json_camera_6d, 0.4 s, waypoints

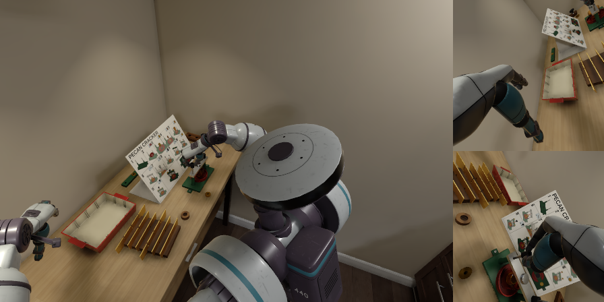R -175 64 1245, -10 56 82, -99 5 -15, 4, tips 22 41 153, 24 75 155, 8 55 79. L -581 263 786, -34 67 66, 17 73 -66, 119, tips 21 14 152, 30 -130 154, 6 -130 154. Base. Camera 1011, 6 -78 -63
{"right": {"position": [-0.175, 0.064, 1.245], "rotation": [0.128, 0.827, -0.547, -0.987, 0.051, -0.154], "gripper": 0.004, "thumb": [0.022, 0.041, 0.153], "index": [0.024, 0.075, 0.155], "middle": [0.008, 0.055, 0.079]}, "left": {"position": [-0.581, 0.263, 0.786], "rotation": [0.926, 0.108, 0.362, 0.172, 0.732, -0.659], "gripper": 0.119, "thumb": [0.021, 0.014, 0.152], "index": [0.030, -0.130, 0.154], "middle": [0.006, -0.130, 0.154]}, "base": [0.000, 0.000, 0.000]}

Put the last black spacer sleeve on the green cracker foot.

{"right": {"position": [-0.175, 0.071, 1.250], "rotation": [0.128, 0.827, -0.547, -0.987, 0.051, -0.154], "gripper": 0.000, "thumb": [0.023, 0.055, 0.148], "index": [0.026, 0.060, 0.150], "middle": [0.008, 0.055, 0.079]}, "left": {"position": [-0.581, 0.263, 0.787], "rotation": [0.926, 0.108, 0.362, 0.172, 0.732, -0.659], "gripper": 0.119, "thumb": [0.021, 0.013, 0.152], "index": [0.030, -0.130, 0.154], "middle": [0.006, -0.130, 0.154]}, "base": [0.000, 0.000, 0.000]}
